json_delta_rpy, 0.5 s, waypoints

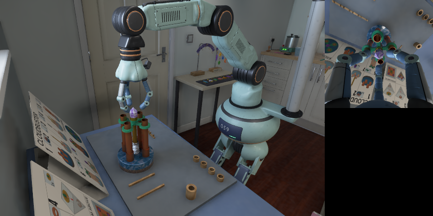R 620 -10 241, 1 0 -100, 10 99 0, 43, tips 0 -30 147, 25 14 146, -25 14 146. Base. Camera 896 515 509, -54 -72 -43, -80 60 1

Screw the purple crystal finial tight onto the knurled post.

{"arm": {"position": {"x": -45.7, "y": 0.8, "z": 22.7}, "rotation": {"roll": -0.2, "pitch": -9.2, "yaw": 0.0}, "grip": 0.42, "thumb": {"thumb_x": 0.0, "thumb_y": -8.2, "thumb_z": 0.0}, "index": {"index_x": 7.9, "index_y": 4.3, "index_z": 0.0}, "middle": {"middle_x": -7.7, "middle_y": 4.6, "middle_z": 0.0}}}
